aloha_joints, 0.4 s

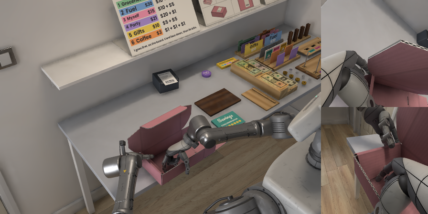R joints 46 28 -60 100 52 -61 39, 576 42 24, -32 18 -93, 76 63 -14, 53, tips 11 5 134, 16 101 134, 7 47 80, -11 44 71. L joints 36 41 -39 92 75 -47 81, 695 118 75, -12 -93 -34, -81 -11 57, 46, tips 12 -8 134, 16 -94 135, 7 -47 81, -11 -43 72. Torso joints 704. Base. Camera -199 664 1198, 63 -45 -63, -60 -80 -3
[0.625, 0.718, -0.689, 1.598, 1.317, -0.812, 1.412, 0.45, 0.012, -0.008, 0.134, 0.016, -0.094, 0.135, 0.007, -0.047, 0.081, -0.011, -0.043, 0.072, 0.800, 0.490, -1.040, 1.754, 0.913, -1.070, 0.682, 0.51, 0.011, 0.005, 0.134, 0.016, 0.101, 0.134, 0.007, 0.047, 0.080, -0.011, 0.044, 0.071, 0.704, 0.000, 0.000, 0.000]

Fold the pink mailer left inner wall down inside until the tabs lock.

[0.713, 0.659, -0.605, 1.298, 1.745, -1.008, 0.886, 0.44, 0.012, -0.008, 0.134, 0.016, -0.094, 0.135, 0.007, -0.047, 0.081, -0.011, -0.043, 0.072, 0.812, 0.476, -1.054, 1.715, 0.943, -1.095, 0.679, 0.53, 0.011, 0.005, 0.134, 0.012, 0.105, 0.135, 0.007, 0.047, 0.080, -0.011, 0.044, 0.071, 0.703, 0.000, 0.000, 0.000]
